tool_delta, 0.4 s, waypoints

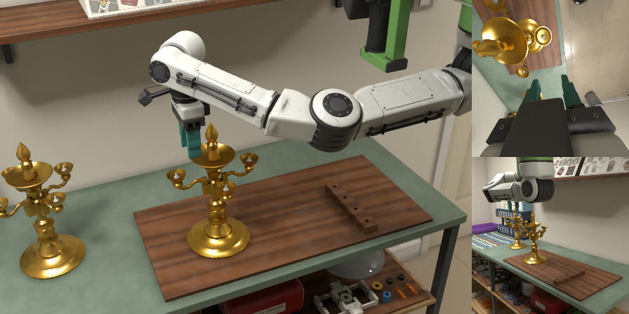R -124 641 1050, -1 100 0, 35 0 -94, 44. Base. Camera 1035, -2 54 84, 100 4 0

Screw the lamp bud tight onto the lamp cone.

R518606500500501506500 B500500500
